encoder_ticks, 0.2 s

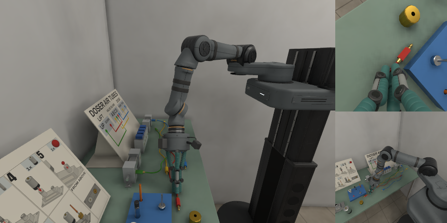R joints 14 -48 77 90 -73 -29 123, 514 322 16, -2 50 -87, -4 87 50, 5. Torso joints 966. Base. Camera 540 780 477, 2 -94 -34, -100 -2 1
2204,1497,2927,3073,1217,1716,3444,5,966,0,0,2048

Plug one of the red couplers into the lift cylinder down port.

2233,1487,2913,3101,1224,1705,3421,0,966,0,0,2048
